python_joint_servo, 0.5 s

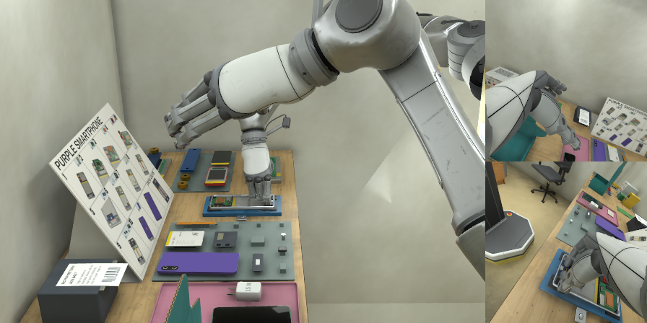R joints 76 75 -116 86 -33 46 86, 528 -361 21, -14 -12 -98, 9 99 -13, 3, tips 17 36 123, 19 64 123, 7 47 80, -10 43 71. L joints 43 64 -4 131 65 -84 103, 611 265 442, 33 -71 -62, -89 -45 5, 104, tips 9 10 133, 25 -112 135, 7 -113 135, -11 -113 131. Torso joints 721. Base. Camera 580 985 653, 1 -93 -36, -100 1 -4
right.servo_j([1.333, 1.308, -2.022, 1.509, -0.575, 0.810, 1.500])
right.gripper.move(0.003)
right.move_thumb(0.017, 0.036, 0.123)
right.move_index(0.019, 0.064, 0.123)
right.move_middle(0.007, 0.047, 0.080)
right.move_ring(-0.010, 0.043, 0.071)
left.servo_j([0.758, 1.123, -0.067, 2.288, 1.127, -1.471, 1.806])
left.gripper.move(0.104)
left.move_thumb(0.009, 0.010, 0.133)
left.move_index(0.025, -0.112, 0.135)
left.move_middle(0.007, -0.113, 0.135)
left.move_ring(-0.011, -0.113, 0.131)
torso.move(0.721)
base.move(0.000, 0.000, 0.000)

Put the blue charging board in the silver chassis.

right.servo_j([1.353, 1.324, -2.027, 1.519, -0.588, 0.823, 1.515])
right.gripper.move(0.006)
right.move_thumb(0.017, 0.037, 0.123)
right.move_index(0.017, 0.069, 0.126)
right.move_middle(0.007, 0.046, 0.079)
left.servo_j([0.759, 1.124, -0.066, 2.288, 1.129, -1.472, 1.806])
